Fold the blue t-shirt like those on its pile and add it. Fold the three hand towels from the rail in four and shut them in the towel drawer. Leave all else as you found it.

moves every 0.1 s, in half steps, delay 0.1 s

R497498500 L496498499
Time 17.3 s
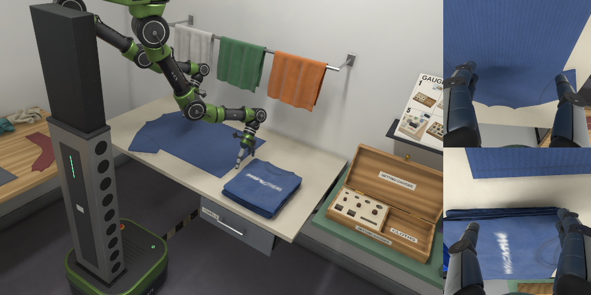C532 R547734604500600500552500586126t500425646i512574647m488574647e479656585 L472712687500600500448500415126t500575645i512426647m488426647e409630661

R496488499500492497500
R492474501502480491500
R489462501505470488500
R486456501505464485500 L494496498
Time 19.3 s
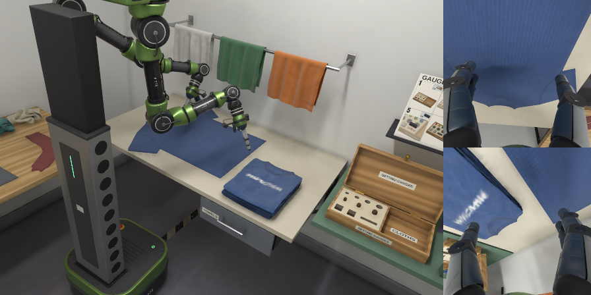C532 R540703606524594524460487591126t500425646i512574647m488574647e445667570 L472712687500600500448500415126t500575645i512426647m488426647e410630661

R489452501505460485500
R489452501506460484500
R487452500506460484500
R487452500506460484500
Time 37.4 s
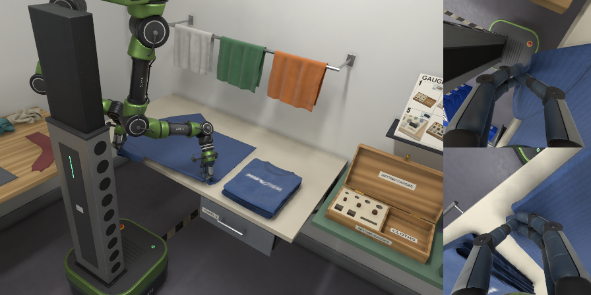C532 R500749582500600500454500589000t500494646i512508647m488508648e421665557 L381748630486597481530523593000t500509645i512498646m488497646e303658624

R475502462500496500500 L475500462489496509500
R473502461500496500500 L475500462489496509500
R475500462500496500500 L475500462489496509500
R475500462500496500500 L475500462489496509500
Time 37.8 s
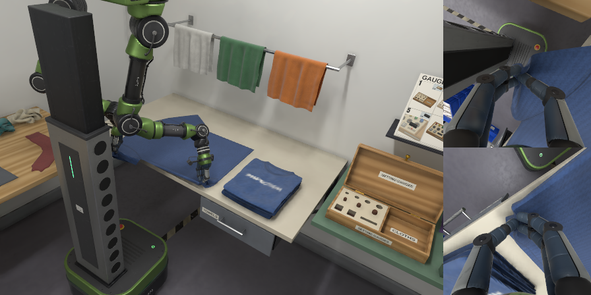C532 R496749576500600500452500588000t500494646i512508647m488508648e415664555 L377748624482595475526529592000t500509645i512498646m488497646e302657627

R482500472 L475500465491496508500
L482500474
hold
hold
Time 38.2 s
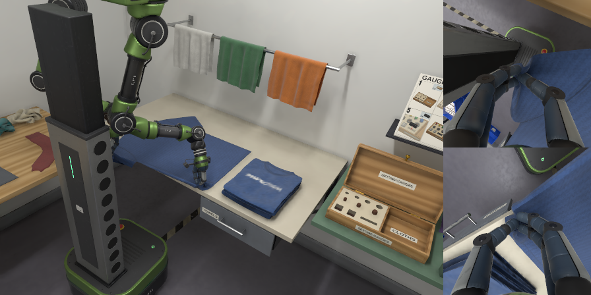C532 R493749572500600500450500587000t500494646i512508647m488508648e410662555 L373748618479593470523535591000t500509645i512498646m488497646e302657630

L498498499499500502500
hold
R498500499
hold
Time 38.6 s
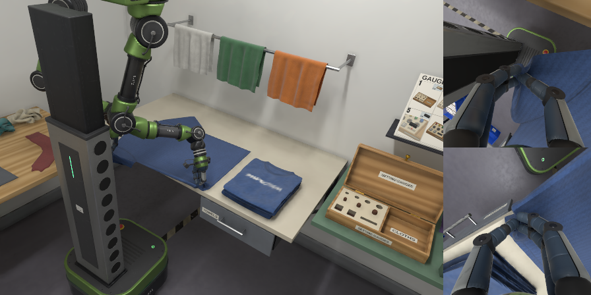C532 R493749571500600500450500587000t500494646i512508647m488508648e410662555 L373748618478593469523536591000t500509645i512498646m488497646e302657631

hold
R502496501 L502488501
R503492503 L503474503
R506486508 L508454509
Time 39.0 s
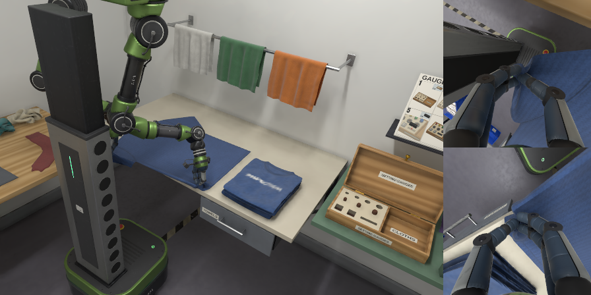C532 R493749571500600500450500587000t500494646i512508647m488508648e410662555 L373747618478593469523536591000t500509645i512498646m488497646e302657630

R508480512500502500500 L513438516
R510478516 L516430524498502499500
R511478518500504500500 L521428531
R511480518500506500500 L525432538497504500500
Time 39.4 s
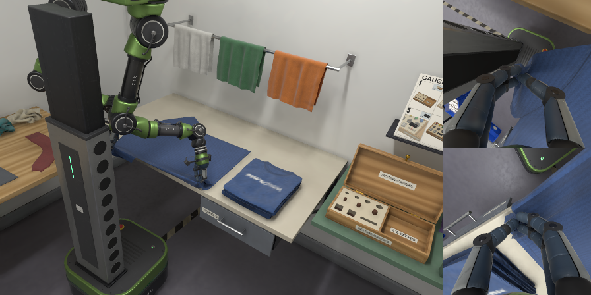C532 R494746573500600500451500587000t500494646i512508647m488508648e411662554 L375737621479593469523536590000t500509645i512498646m488497646e300656628

R513480519500508500500 L530436545
R513482522500508500500 L533442550497504500500
R513484522500508500500 L538448554497504500500
R514486523500510500500 L540454558497504500500
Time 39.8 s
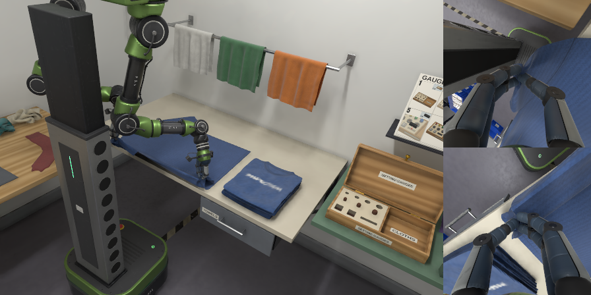C532 R496743577500600500454500589000t500494646i512508647m488508648e414663554 L379727627478592467525538589000t500509645i512498646m488497646e302657620

R514488523500510500500 L540460561497504500500
R514490523500510500500 L543466563497506500500
R514492523502510501500t500527482i500480489 L545472565
R516494524502510501500t500525483 L545478568497506500500
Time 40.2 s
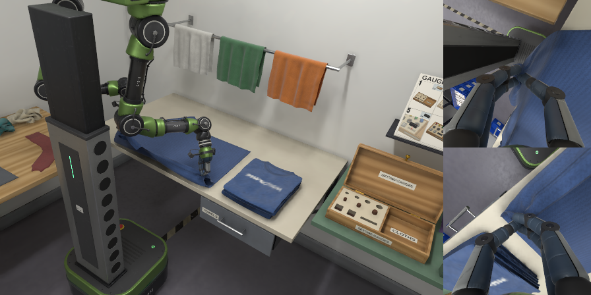C532 R498741580501600500459501591000t500500643i512501645m488506647e417664555 L386721637477591466527539588000t500509645i512498646m488497646e311661614

R515496526502512501500 L546482569
R516498527500512500500 L546488569497506500500
R515500526500512500500m500477487 L548494570497506500500
R515502526500512500500 L548500570497506500500
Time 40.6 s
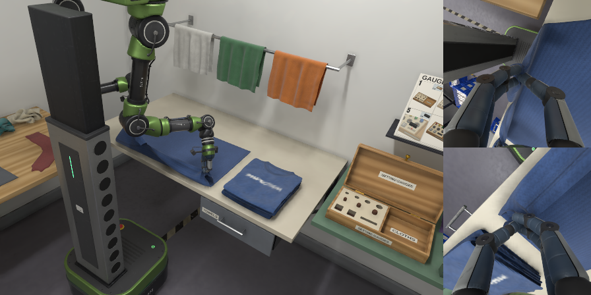C532 R500740584500600500465500594000t500502643i512501644m488505646e422665557 L394719648476591465530541586000t500509645i512498646m488497646e322664614

R515502526502512501500i500483490 L546504569497504500500
R513504525502512501500 L546510569497504500500
R514504523501510498500 L545516568496504499500
R513508522500510500500 L543522566497506497500
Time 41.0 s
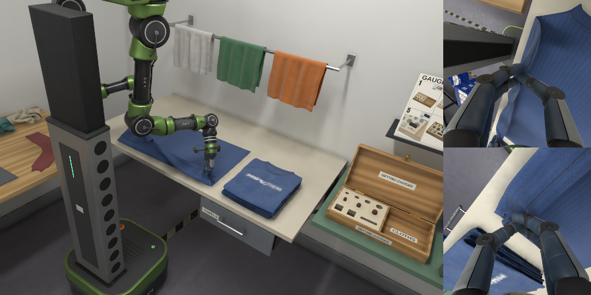C532 R503741588499600500471500596000t500502642i512500644m488506647e427666560 L401720659475590464532543585000t500509645i512498646m488497646e334667619

R514508523501510498500 L542526565497506497500
R512510523500512500500 L541532562
R512512523500510500500 L540536561498504499500
R511514520500510500500 L540542558498504499500
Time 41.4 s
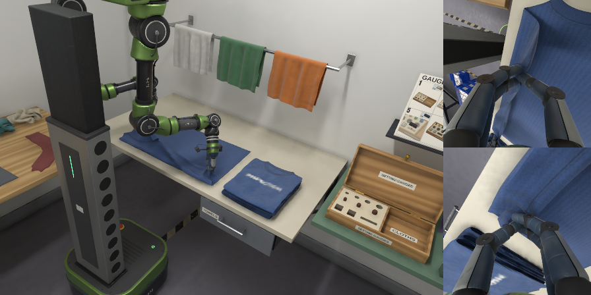C532 R506743592500600500477500597000t500502642i512500644m488506647e431667562 L408724669475589462534545583000t500509645i512498646m488497646e345667625

R510514519500510500500 L537546555497504500500
R511516518500510500500 L535552551498504499500
R510518516500508500500 L532558549498504499500
R510520516501506498500 L529564543
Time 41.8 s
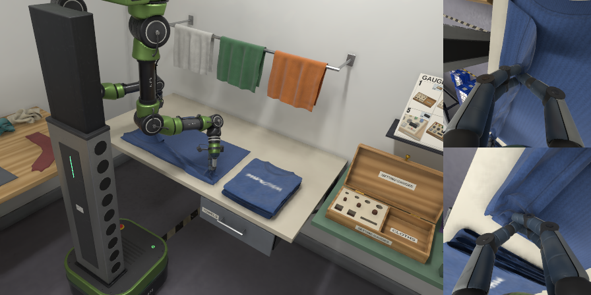C532 R507745595500600500482500598000t500502642i512500644m488506647e435667565 L414732678474588461536546581000t500509645i512498646m488497646e354667632

R507522514501506498500 L524568537
R504522511500506500500 L519572530500502500500
R503522508 L514574523
R502520504 L508566515
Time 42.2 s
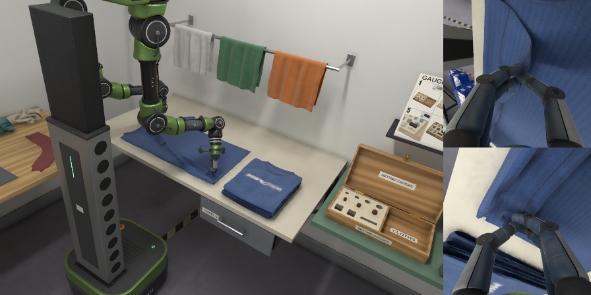C532 R509749598500600500485500599000t500502642i512500644m488506647e439667567 L419743684473588461537547580000t500509645i512498646m488497646e361665638

R500516503 L503552508
L500532503
R498504499
L498506499
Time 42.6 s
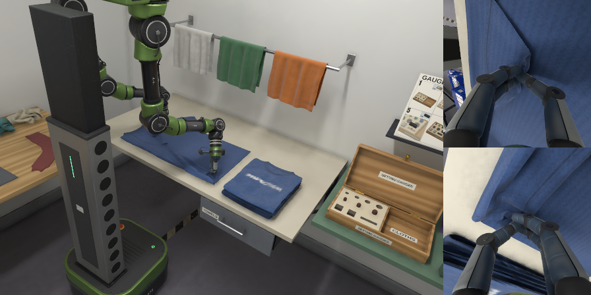C532 R509752598500600500486500599000t500503642i512500644m488506647e440667568 L420751685473588461537547580000t500509645i512498646m488497646e365663642

R498500499
hold
hold
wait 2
L497498497
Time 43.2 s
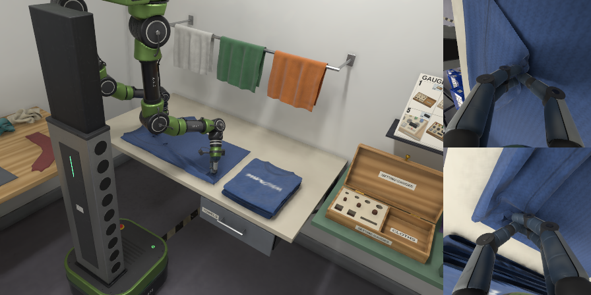C532 R509752598500600500486500599000t500503642i512500644m488506647e440667568 L420752685473588461537547580000t500509645i512498646m488497646e366663642

hold
L497498497498500499500
hold
hold
hold
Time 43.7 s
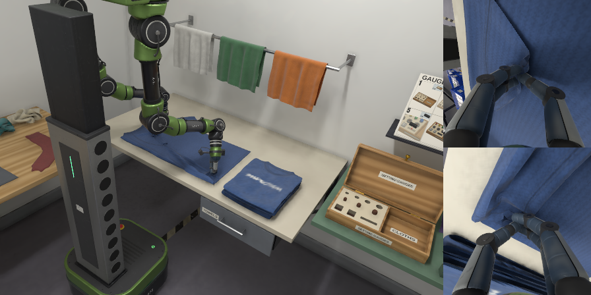C532 R509752598500600500486500599000t500503642i512500644m488506647e440667568 L420751685473588461537547580000t500509645i512498646m488497646e365663642

R498498499500504500500t500521485m500477487 L497500497507500495500t500473484i500522487m500520489
R498498499500506500500t500509493i500495496m500488493 L497500497512500492500t500484491i500510493m500509494
R498498499500508500500t500484502i500516502m500510499 L495500496516500490500t500507499i500487499m500487500
R498498499501510498500t500468504i500529503m500524500 L497498497518500489500t500522501i500471500m500477501
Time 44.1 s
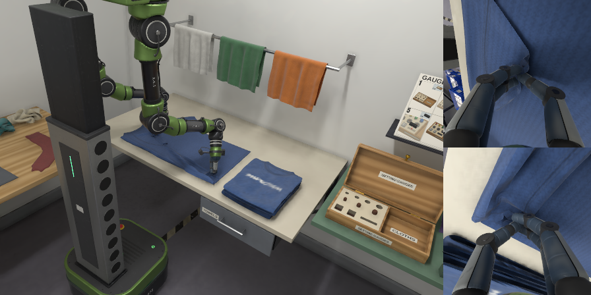C532 R509752598500600500487500599000t500502642i512501644m488506647e441667569 L419752685475589463538544581000t500509645i512498646m488497646e364664640

R498498499501510498500t500468504i500526503 L495498496519500487500t500527502i500471501m500470502
R497498500500510500500t500474502i500522501m500521501 L498498496519500487500i500477501m500477501
R497498500500510500500t500488500 L497500495519500487500t500509500i500490500m500488500
R497498500500510500500 L498500496519500487500
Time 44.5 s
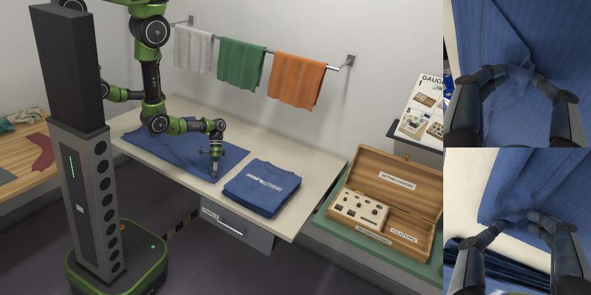C532 R509752598500600500493500600039t500471646i512527647m488528647e441667569 L419752685481594472541534585044t500532646i512471647m488471647e358666635

R498498499500508500500 L497500497519500487500
R498498499500508500500 L495498496519500487500
R498498499500510500500 L495498496519500487500
R498498499500510500500 L497498495519500487500
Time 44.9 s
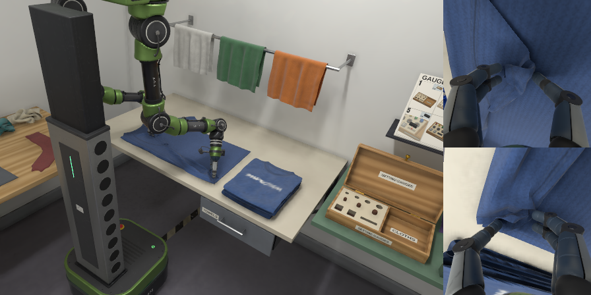C532 R509752598500600500497500600050t500466646i512533646m488533647e442667569 L419752685487597482543522588050t500534645i512467647m488467647e353667631

R498498499500510500500 L497500495517500486500
R498498499500510500500 L498500496517500486500
R498498499500510500500 L497500497519500487500
R498498499500508500500 L498500496518500489500
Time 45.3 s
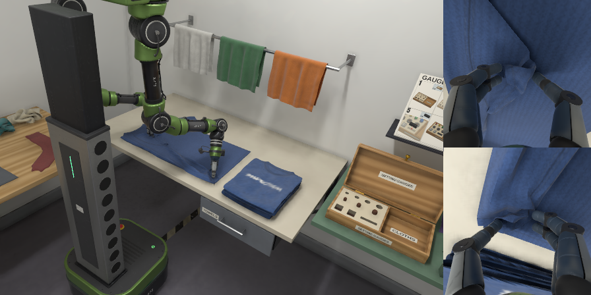C532 R509751598500600500503500600050t500466646i512533646m488533647e442667570 L419752684494599491544510589050t500534645i512467647m488467647e347667627

R500498500500506500500 L498500496512502492500
hold
L498498499503500497500
R498498499 L498498499
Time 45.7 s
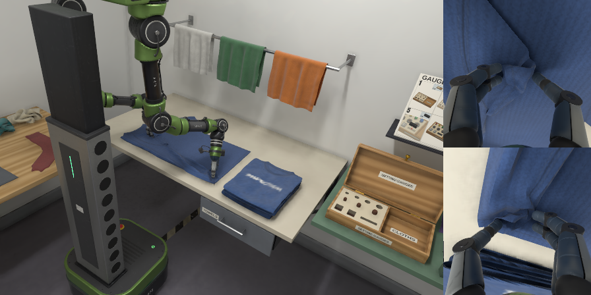C532 R509751598500600500507500600050t500466646i512533646m488533647e443667570 L419752684499600499544501590050t500534645i512467647m488467647e344667624

hold
hold
R498500499500498500500 L500500500
R499502502500496500500 L503502503
R499504502500492500500 L505502504
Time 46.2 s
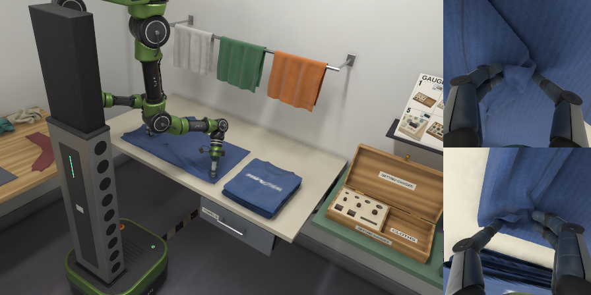C532 R509751598500600500507500600050t500466646i512533646m488533647e443667570 L419752684500600499544501590050t500534645i512467647m488467647e343667624

R499504502500492500500 L503502505
R499504502500492500500 L503502505
R499504502500492500500 L503504505
R503504505501492498500 L508502509
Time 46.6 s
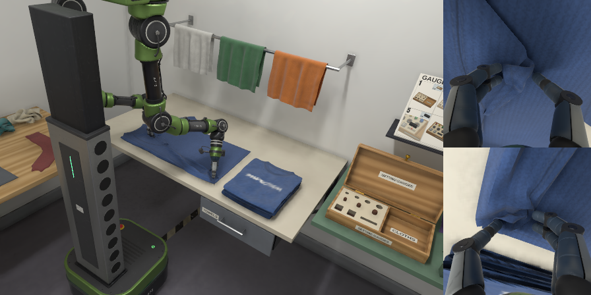C532 R509752599500600500502500600050t500466646i512533646m488533647e443667570 L420752685500600499544501590050t500534645i512467647m488467647e345667625

R509502511501492498500 L511500515
R515500513500492500500 L516498522
R517500514500492500500 L516498524
R517498514500492500500 L518500526
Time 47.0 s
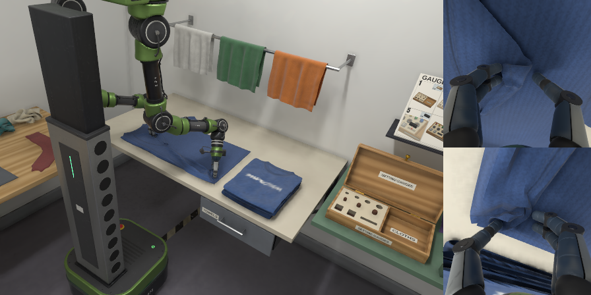C532 R511753600500600500498500600050t500466646i512533646m488533647e444667571 L422753688500600499544501590050t500534645i512467647m488467647e347667626

R517498514 L516498524
R517498514500494500500 L518498526
R517498514500494500500 L516498524
R517498514500492500500 L518498526
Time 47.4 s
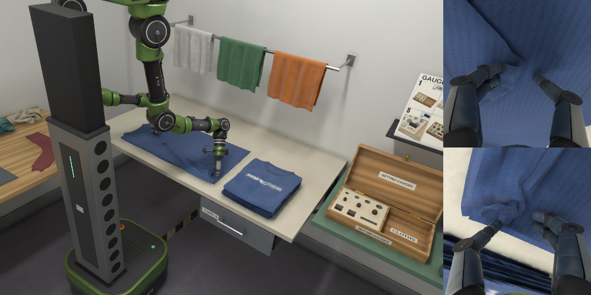C532 R514753603500600500494500600050t500466646i512533646m488533647e447667573 L425753692500600499544501590050t500534645i512467647m488467647e351667629

R517498514500492500500 L516498524
R517498514500492500500 L516498524
R517498514501494498500 L516498524
R518498516501494498500 L516498524
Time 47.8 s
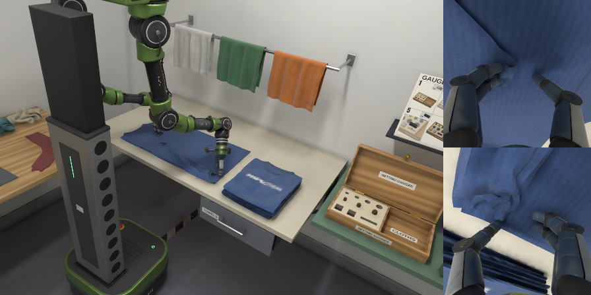C532 R517753605500600500490500600050t500466646i512533646m488533647e450666575 L428753696500600499544501590050t500534645i512467647m488467647e355666632

R518498516501494498500 L518498526
R517498514500492500500 L518498526
R517500514500492500500 L518498526
R517498514500492500500 L518498526
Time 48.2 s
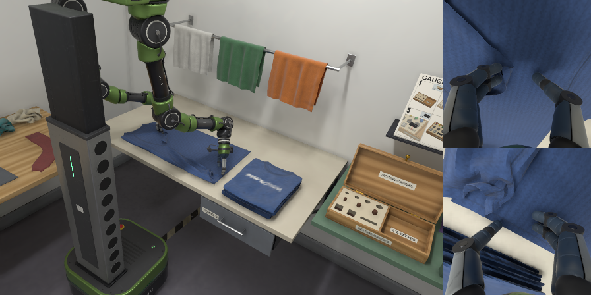C532 R520753608500600500486500599050t500466646i512533646m488533647e452666577 L431752700500600499544501590050t500534645i512467647m488466647e359666635

R517498514500494500500 L514498523
L511498518m500501500
hold
hold
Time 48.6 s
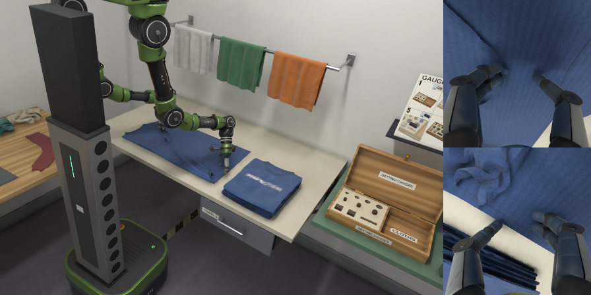C532 R523753610500600500483500599050t500466646i512533646m488533647e455665579 L434752704500600499544501590050t500534645i512467647m488467647e362664638

hold
hold
hold
hold
hold
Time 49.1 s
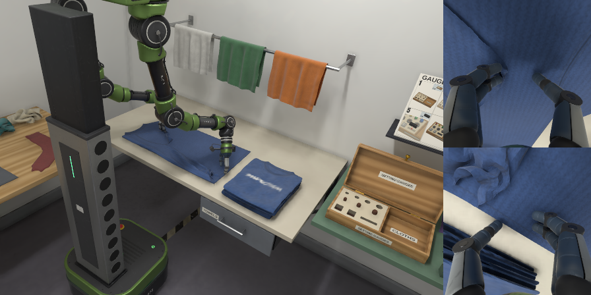C532 R523753610500600500483500599050t500466646i512533646m488533647e455665579 L434752704500600499544501590050t500534645i512467647m488467647e363664639

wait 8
R498492499t500502500i500499500m500498500 L497496497t500499500i500502500m500502500
R497486497t500505500i500490500m500495500 L497490495t500490500i500510500m500505500
R495476493500502500500t500505500 L494482492
R492470488500506500500t500505500i500495500m500495500 L494476492t500495500i500505500m500505500
R487468481500510500500t500505500i500497500m500494500 L495470493t500497500i500504500m500505500
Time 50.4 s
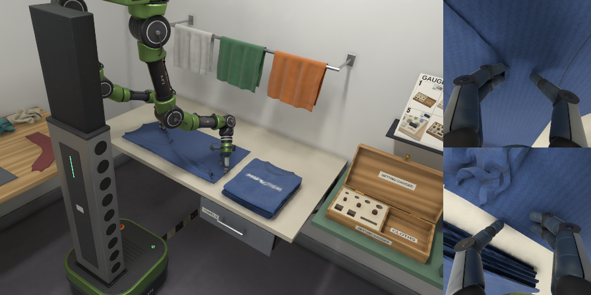C532 R522751610500600500483500599041t500470646i512526647m488530647e454665579 L434751703500600499544501590038t500527645i512473647m488470647e362665638

R485470474500514500500t500502500i500500501m500498500 L495468496500498500500i500502500m500505500
R482476469500516500500t500507498i500493499m500494499 L497466497t500497500m500502500
R481482467500516500500t500502500i500499500m500498500 L499466502t500491497i500507498m500506498
R479490466500518500500t500508498i500494498m500494498 L502466504500498500500t500498500i500502500m500502500
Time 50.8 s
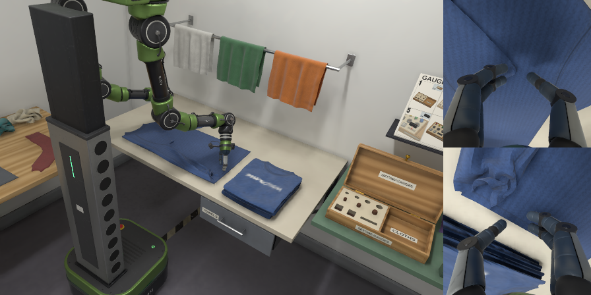C532 R521747606500600500490500599033t500474645i512524647m488525647e451666576 L433747703500600499544501590031t500525645i512477646m488475647e360665637

R479496463500518500500t500499501i500502500m500499500 L503466505t500502500i500499500
R479502463500518500500 L505464510500498500500t500504502i500497501m500499501
R479508463500518500500t500497501m500502501 L506464511500498500500
R481516467500516500500 L508464515
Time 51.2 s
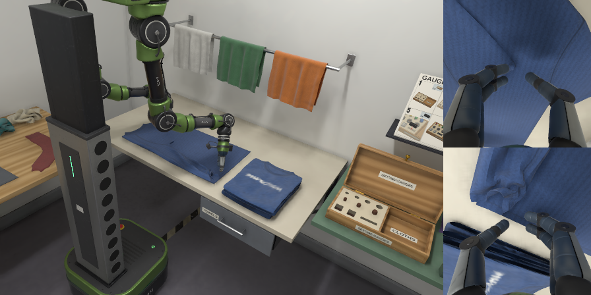C532 R518746601500600500500500600027t500477645i512522646m488522646e448667573 L434742703500600499543501590028t500523645i512478646m488477646e360665636

R484522470500516500500 L511468518500498500500
R486530477500512500500 L511470520
R490532484 L511474520500498500500
R494530489500506500500 L510478516
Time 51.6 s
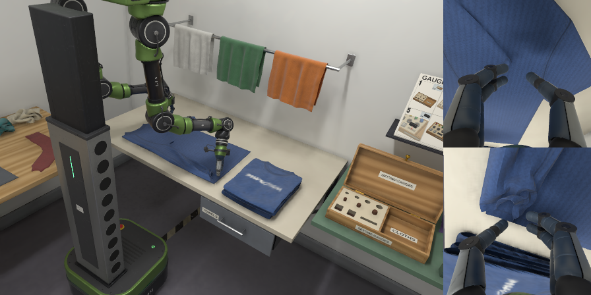C532 R515749596500600500508500600030t500476645i512523646m488523647e446667571 L436736706500600499542501591029t500524646i512478647m488477647e361665638

R495524493 L510484513
R497516497 L503490508
hold
hold
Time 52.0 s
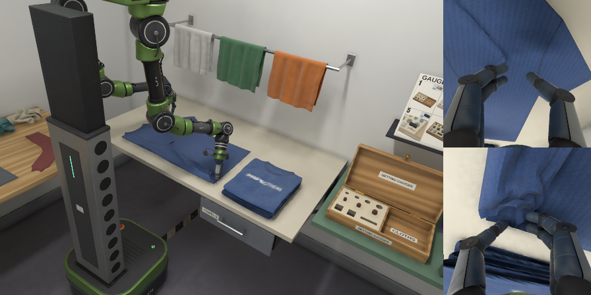C532 R514753595499600500511500599030t500476645i512523646m488523647e447667572 L437734709500600499541501591029t500524646i512478647m488477647e363664640

hold
L498498499
hold
Rt500504500i500497500m500496500
R497498497t500505500i500496500m500495500
Rm500495500
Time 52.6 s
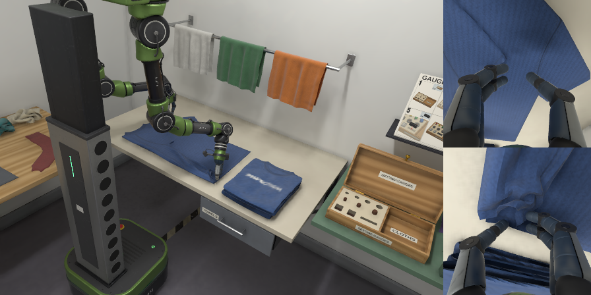C532 R514754595500600500511500599027t500478645i512522646m488521647e447667572 L437733709500600499541501591029t500524646i512478647m488477647e363664640

Rt500505500i500496500m500495500
Rt500505500i500496500m500495500
Rt500505500i500496500m500495500
Rt500505500i500496500m500495500
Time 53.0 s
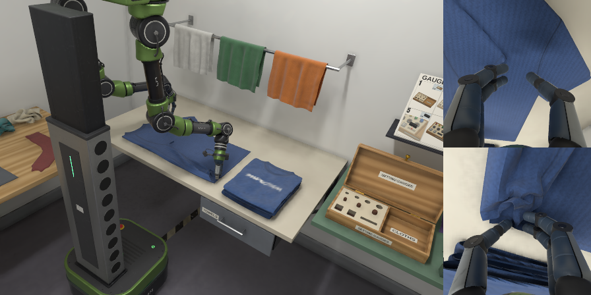C532 R514754595500600500511500599016t500484645i512518646m488516647e446667572 L437733709500600499541501591029t500524646i512478647m488477647e363664640

Rt500505500i500496500m500495500
Rt500505500i500495500m500495500
Rt500505500i500495500m500495500
Rt500505500i500495500m500495500
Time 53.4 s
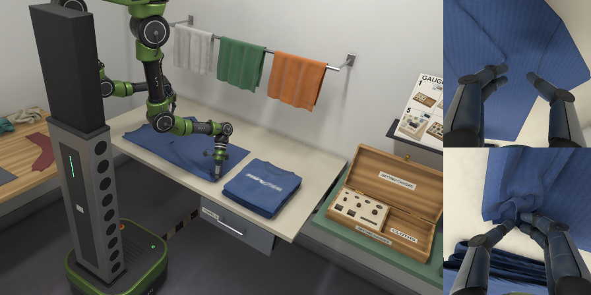C532 R514754595500600500511500599006t500489646i512513647m488510647e446667572 L437733709500600499541501591029t500524646i512478647m488477647e363664640

Rt500505500i500495500m500494500
Rt500505500i500495500m500494500
Rt500506500i500495500m500494500
Rt500506499i500494500m500494499
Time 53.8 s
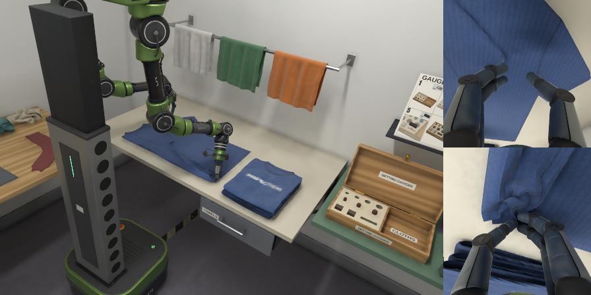C532 R514754595500600500511500599000t500493646i512509647m488506648e446667572 L437733709500600499541501591029t500524646i512478647m488477647e363664640

Rt500502499i500494500
Ri500493499m500495498
Rt500510496i500493497m500491496
Rt500522489i500486492m500483491
Rt500531481i500479487m500475486
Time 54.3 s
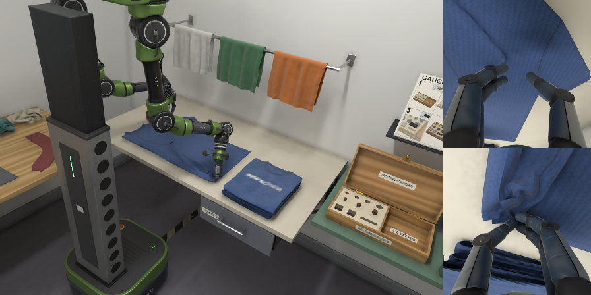C532 R514754595500600500511500599000t500492647i512505648m488505648e446667572 L437733709500600499541501591029t500524646i512478647m488477647e363664640

Rt500532478i500477486m500473484
R497498500t500529480
R497496500
Rt500525483
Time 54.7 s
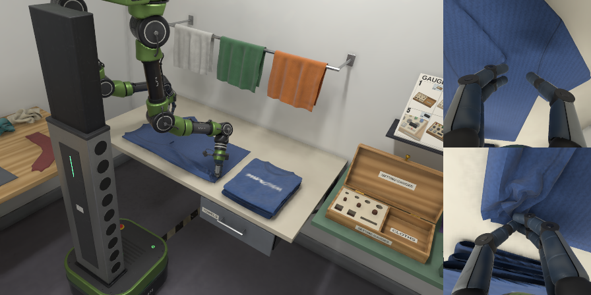C532 R514754595500600500511500599000t500500643i512501645m488505648e446667572 L437733709500600499541501591029t500524646i512478647m488477647e363664640

Ri500482489
R496498499
hold
hold
hold
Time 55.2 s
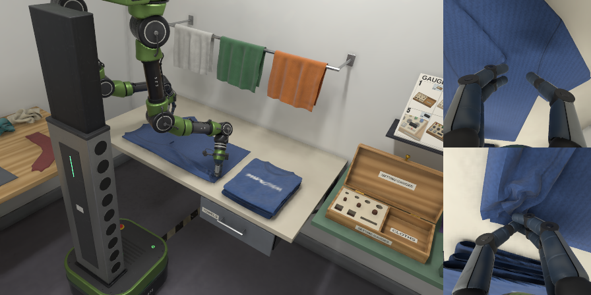C532 R514754595500600500511500599000t500501643i512501645m488505648e446667571 L437733709500600499541501591029t500524646i512478647m488477647e363664640

R496498499
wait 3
R500498503
R505496507
R508494509
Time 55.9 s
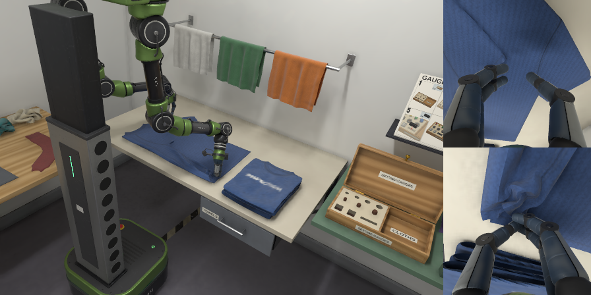C532 R514753595500600500511500599000t500501643i512500644m488505648e446667571 L437733709500600499541501591029t500524646i512478647m488477647e363664640

R509492508
R509492508
R509492508
R508494509
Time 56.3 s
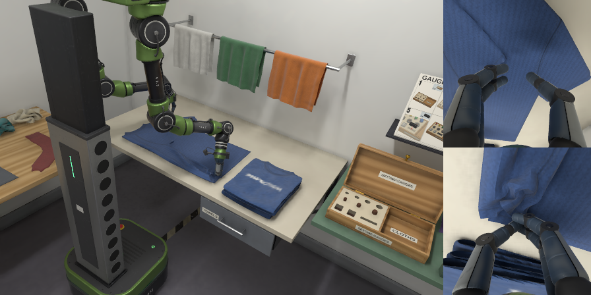C532 R515753596500600500511500599000t500501643i512500644m488505648e447667572 L437733709500600499541501591029t500524646i512478647m488477647e363664640

R508494509
hold
R503496503
hold
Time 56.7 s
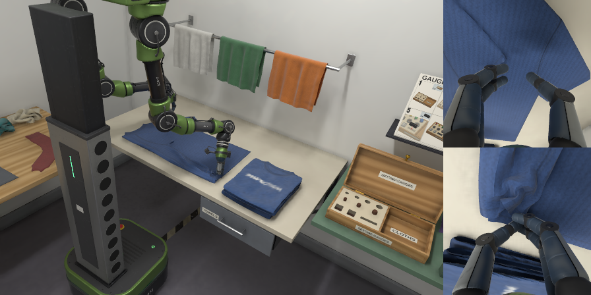C532 R517752598500600500511500599000t500501643i512500644m488505648e449667573 L437733709500600499541501591029t500524646i512478647m488477647e363664640

hold
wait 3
R503498503500496500500
R509498508500494500500
R514498512500492500500
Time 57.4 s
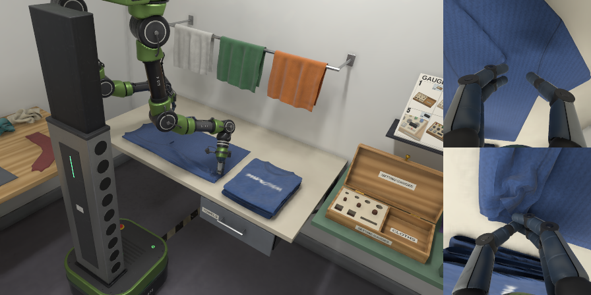C532 R517752598500600500510500599000t500501643i512500644m488505648e449666573 L437733709500600499541501591029t500524646i512478647m488477647e363664640

R516498512498490499500
R516498512498490499500
R516498512500490500500
R515498510501490498500
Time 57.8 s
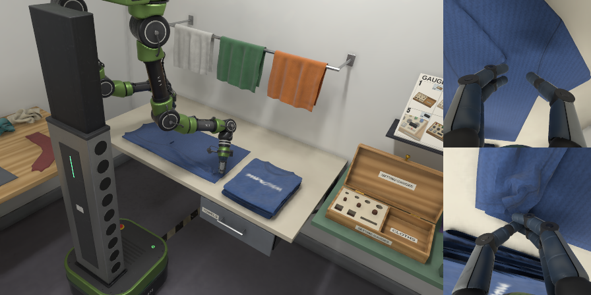C532 R520752600500600500505500600000t500501643i512500644m488505648e452666575 L437733709500600499541501591029t500524646i512478647m488477647e363664640

R516498512501490498500
R516498512501490498500
R516498512500490500500
hold
